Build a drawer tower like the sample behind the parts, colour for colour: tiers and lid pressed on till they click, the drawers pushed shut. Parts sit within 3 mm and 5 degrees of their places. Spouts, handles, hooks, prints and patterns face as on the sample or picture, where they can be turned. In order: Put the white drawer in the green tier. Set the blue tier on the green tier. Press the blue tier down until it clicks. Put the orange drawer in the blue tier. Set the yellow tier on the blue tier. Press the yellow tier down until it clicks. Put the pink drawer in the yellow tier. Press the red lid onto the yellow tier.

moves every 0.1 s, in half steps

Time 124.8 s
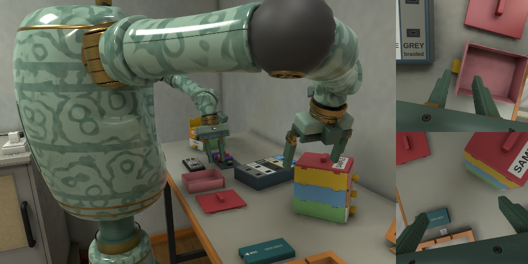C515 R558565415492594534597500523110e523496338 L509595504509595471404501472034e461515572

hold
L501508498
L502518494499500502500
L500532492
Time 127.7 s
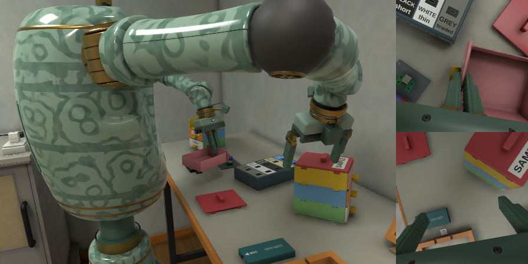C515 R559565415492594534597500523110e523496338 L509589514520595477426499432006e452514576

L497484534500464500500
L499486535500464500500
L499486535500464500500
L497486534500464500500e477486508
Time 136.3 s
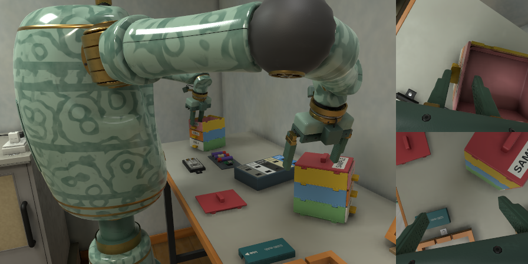C515 R558565415492594534597500523110e523496338 L491581597482595526582500557034e431509580

L501468490500504500500
L502464478500510500500
L504464462500516500500
L505472443500522500500
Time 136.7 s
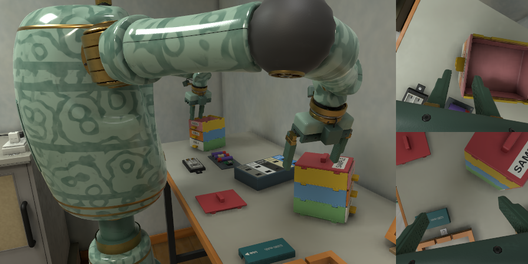C515 R558565415492594534597500523110e523496338 L492574591485595527587500549034e430507581

L506484431500528500517
L509496424500532500500e508494500
L510504418499534502517
L511510416498534501500
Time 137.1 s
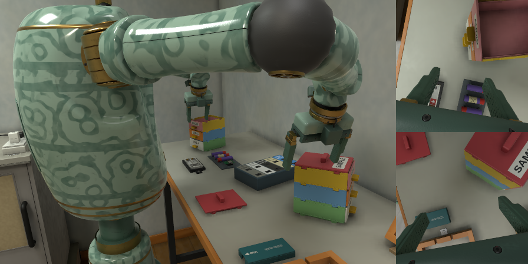C515 R558565415492594534597500523110e523496338 L494573573492595530597500526068e431506581

L509516415498534499500
L509518415500536500500
L509518415499536502500
L509518415499534502500
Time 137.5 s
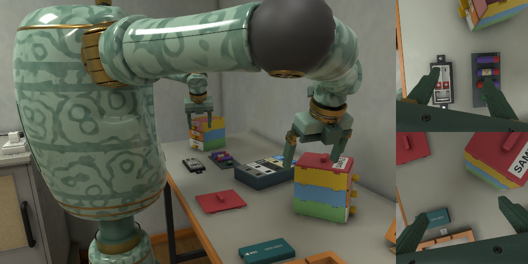C515 R558565415492594534597500523110e523496338 L496577555499595531600501499068e438509580

L511516416498534499500
L511516416498534499500
L509518415500534500500
L509518415500534500500e562512480
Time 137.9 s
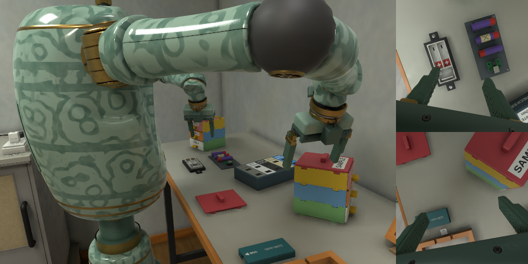C515 R558565415492594534597500523110e523496338 L498581536507595530596501473068e449513577

L509516415500534500500e569500475
L511516416500534500500e575492469
L511516416498536499500e577488461
L509516413498536499500e579488455
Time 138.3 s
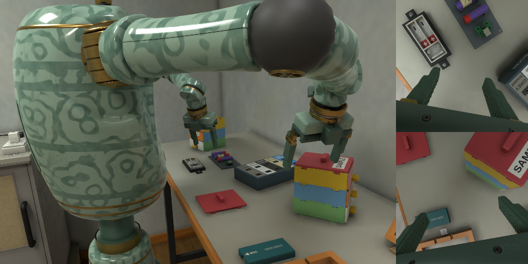C515 R558565415492594534597500523110e523496338 L500585518515595527586501449068e465512570

L509516415500534500500e581488446
L511516416500534500500e579488439
L511516414499534502500e572494435
L509516413499534502500e562506434
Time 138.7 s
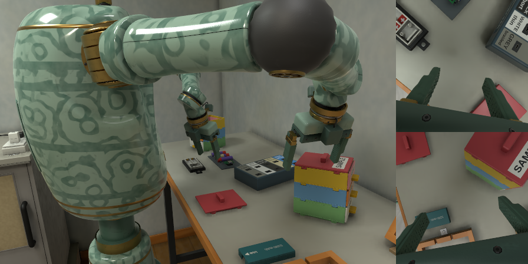C515 R559565415492594534597500523110e523496338 L503588500521595523570502429068e483510556

L509516413498534499500e556502430
L509518413498536499500e554498426
L509516413500536500500e545504427
L507516415500534500500e536512431
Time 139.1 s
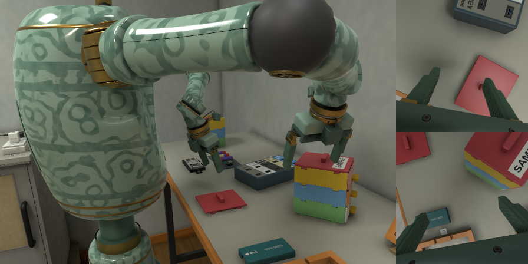C515 R559565415492594534597500523110e523496338 L505592481526595517548502413068e495511540

L508516417498532499500
L507514429498528499500
L505510443500524500500
L503506459500516500500
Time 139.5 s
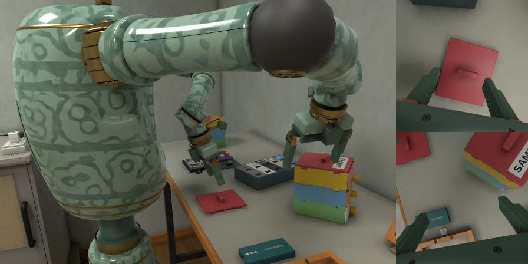C515 R559565415492594534597500523110e523496338 L507595467529595511530502405068e500514527

L501504475498510499500
L501502490
hold
hold
hold
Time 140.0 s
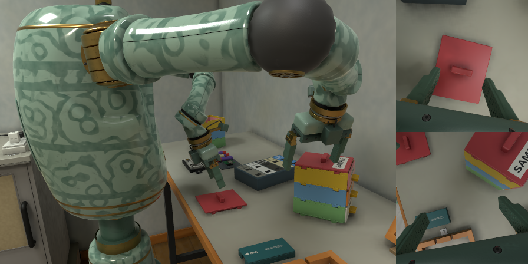C515 R558565415492594534597500523110e523496338 L507596464530595509527501404068e500515525

L500508500
L502520501
L504536501500502500500
L504546501
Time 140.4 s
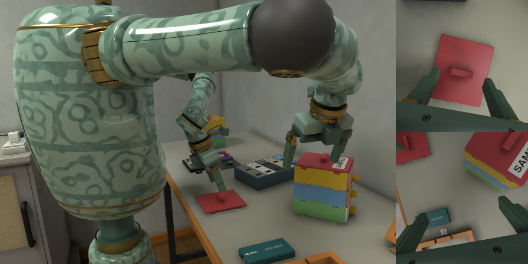C515 R558565415492594534597500523110e523496338 L508601464530595509527501404068e500518525

L506546502
L506538502
L504526501
L502516501
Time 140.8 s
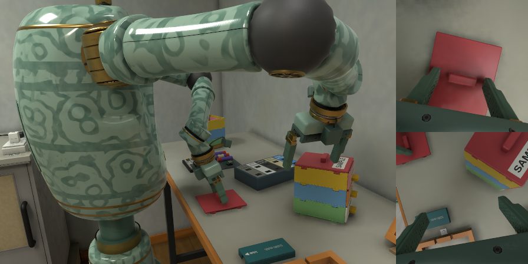C515 R558565415492594534597500523110e523496338 L509609465530595509527501404068e498523524

L500508500
hold
hold
L499500502500500500460
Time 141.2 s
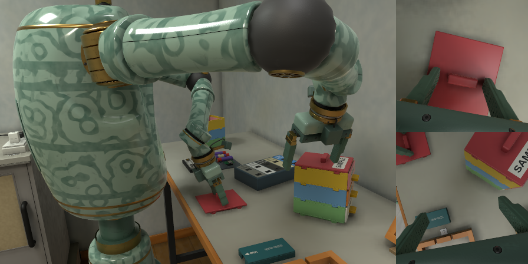C515 R558565415492594534597500523110e523496338 L509610465530595509526501404068e498524524

L499500502500500500460
L500500500500500500460
L500500500500500500490
L500496500500500500490
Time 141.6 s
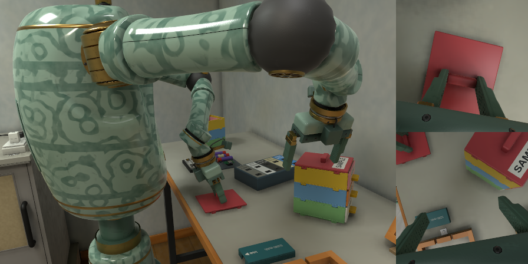C515 R558565415492594534597500523110e523496338 L509610465529595509526501404043e498524524

L499490502500500500490
L500480506
L500470515500498500500
L499458527
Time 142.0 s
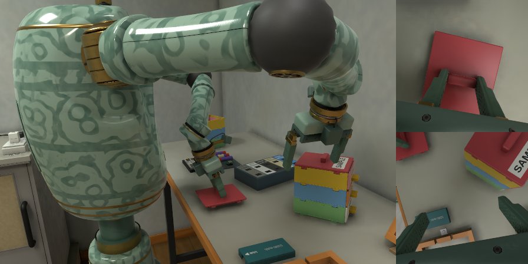C515 R558565415492594534597500523110e523496338 L509605467529595509527501404043e498521526

L499446541502496501500
L499444556502496501500e494446552
L498448574500494500500e481446569
L499454587500494500500
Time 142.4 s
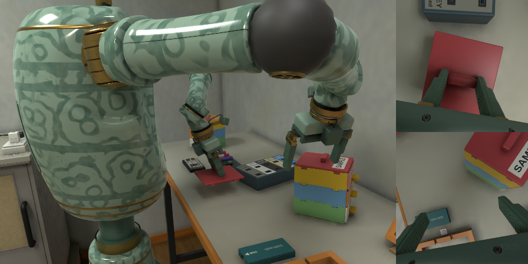C515 R559565415492594534597500523110e523496338 L509593481529595510531501405043e496511538

L499460593500494500500
L498466597500492500500
L498472597502492501500
L500474599502492501500e430464574
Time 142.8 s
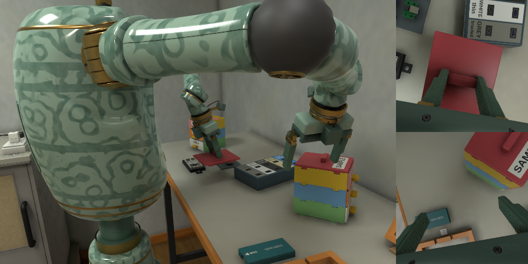C515 R558565415492594534597500523110e523496338 L509586502528595512536501407043e484502557

L502474600500494500500e421466569
L500474599500494500500e416466564
L500474599500492500500
L500474599502492501500
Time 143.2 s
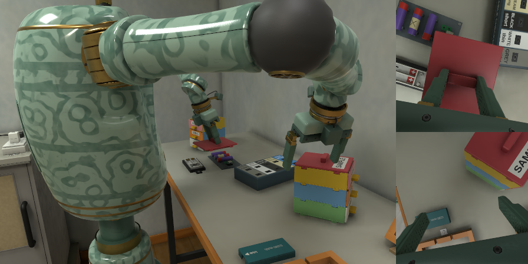C515 R558565415492594534597500523110e523496338 L509581523527595513541500409043e465495571

L500472599502492501500
L500472599501492498500
L502474600501492498500
L502474600502494501500
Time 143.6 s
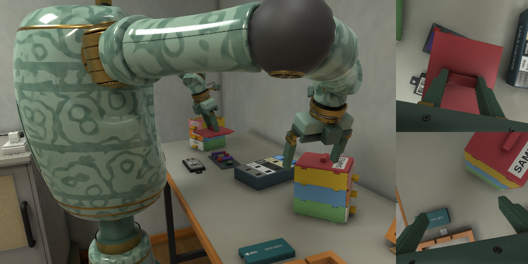C515 R558565415492594534597500523110e523496338 L509575545527595514546500411043e445493579

L502474600502494501500
L500474599500492500500
L500476599500492500500
L499478601502492501500
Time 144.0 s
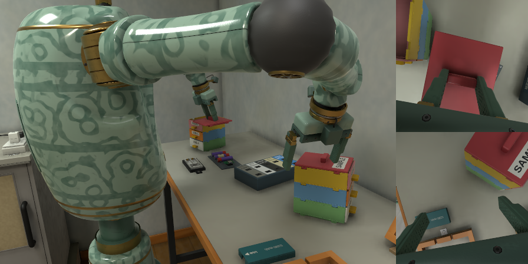C515 R558565415492594534597500523110e523496338 L509570567526595515550500413043e431494581

L501484602502492501500
L501488602502492499500
L500492599502492499500
L500496591500494500500
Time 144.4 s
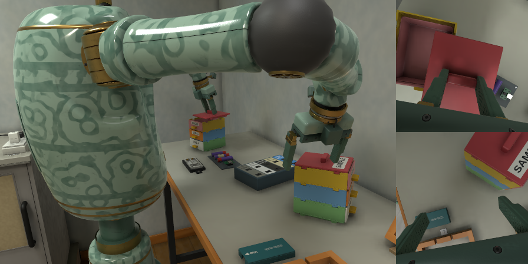C515 R558565415492594534597500523110e523496338 L509568589525595517555500416043e426495581

L500498577500496500500
L501498558502496501500
L500498537
L499498518
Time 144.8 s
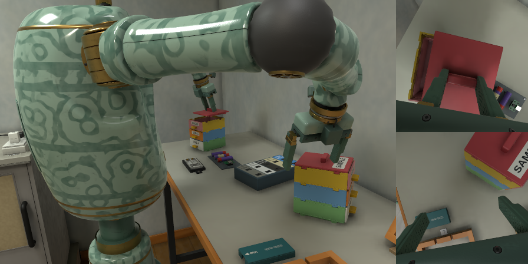C515 R558565415492594534597500523110e523496338 L510568600525595518557501418043e427495581

L498498508501498498500
hold
hold
L501500498
L498502501
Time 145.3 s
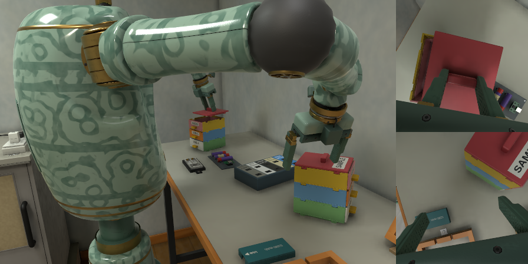C515 R558565415492594534597500523110e523496338 L510568601525595518557500418043e427496581

L493504509
L488508515
L481514524499502502500
L481518524
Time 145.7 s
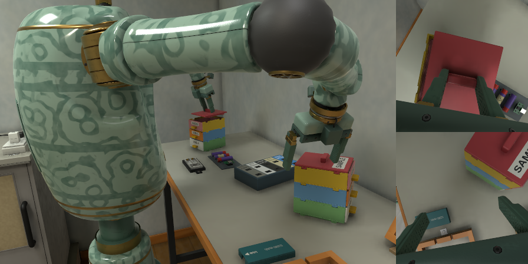C515 R558565415492594534597500523110e523496338 L507570604525595518557501418043e425496581

L485518517
L491514510
L497510503
L500506500
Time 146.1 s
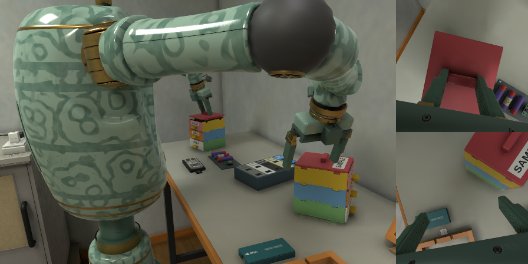C515 R558565415492594534597500523110e523496338 L505573607525595517557501418043e425497581

L500508500
L498510499
L498510499
hold
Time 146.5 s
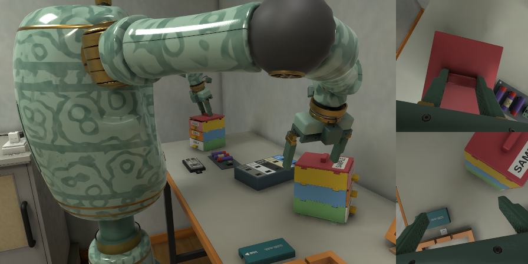C515 R558565415492594534597500523110e523496338 L505575607525595517557500418043e425498581

L498508499
hold
hold
L498500501
L498492501
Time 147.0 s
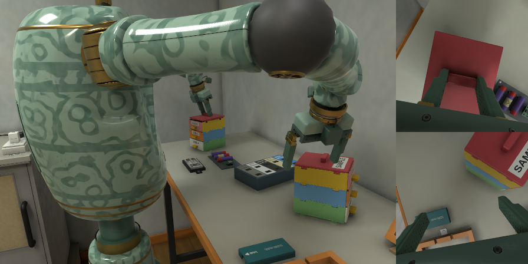C515 R558565415492594534597500523110e523496338 L505575607525595517557500418043e425498581

L490478506
L480468511
L466472520
L454482525
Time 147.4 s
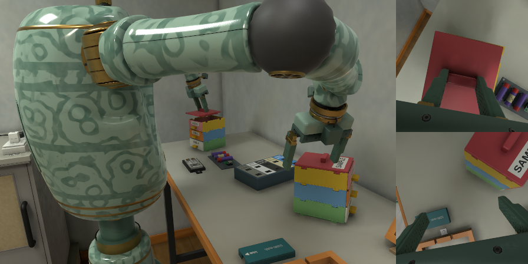C515 R558565415492594534597500523110e523496338 L500569610525595517557500418043e420498581

L460490524
L472496517
L486498506
L496498501
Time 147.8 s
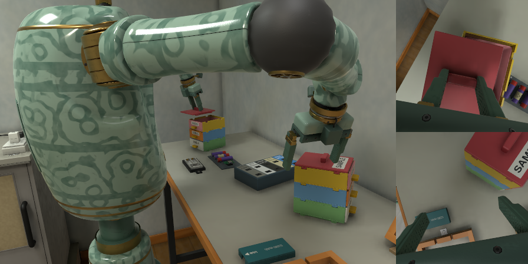C515 R558565415492594534597500523110e523496338 L495568613525595517556500417043e414499580

hold
hold
L510502494
L520504489
L532508480
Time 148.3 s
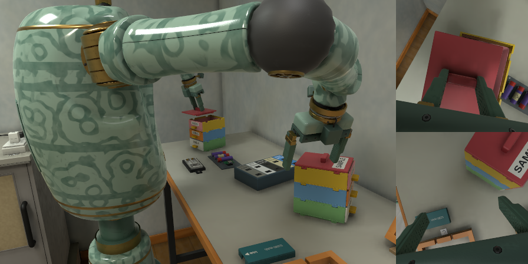C515 R558565415492594534597500523110e523496338 L497569612525595517557501418043e417499581

L542512474501498498500
L537516477
L525516484
L512512493
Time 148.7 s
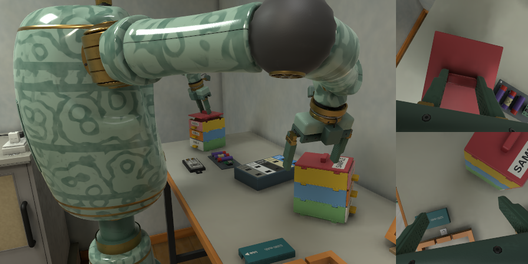C515 R559565415492594534597500523110e523496338 L505572607525595518557500418043e424498581

L502508499
L500508500
L501508498
L499508498
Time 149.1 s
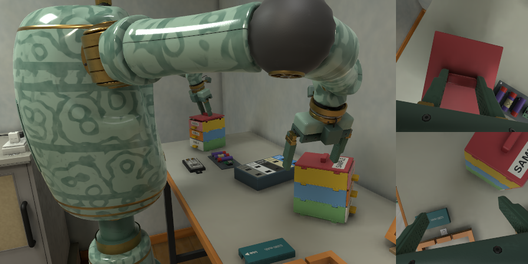C515 R558565415492594534597500523110e523496338 L505574607525595518557500418043e425498581

L498508499
hold
L500502500
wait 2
L499508502
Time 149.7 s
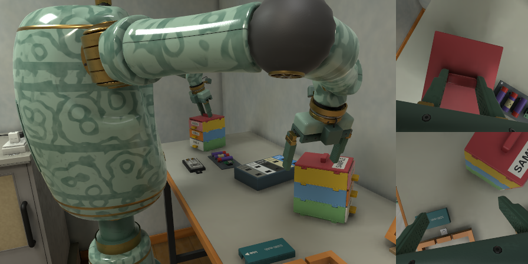C515 R558565415492594534597500523110e523496338 L505575607525595518557501418043e425498581

L499514502
L501522502
L501528502
L503532505
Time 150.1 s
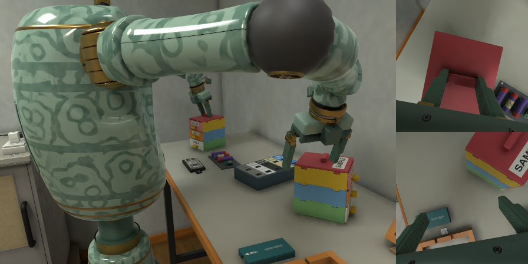C515 R558565414492594534597500523110e523496338 L505576607525595518557501418043e426498581

L503534505
hold
hold
L505506505
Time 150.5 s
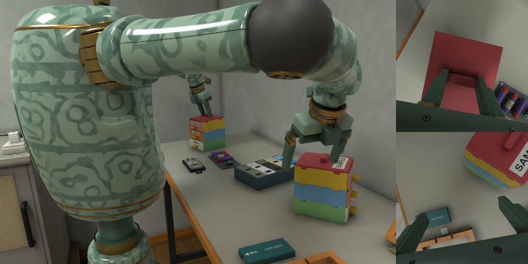C515 R558565414492594534597500523110e523496338 L505576607526595519557501418043e426498581

hold
L505506505500500500500
hold
L496506499
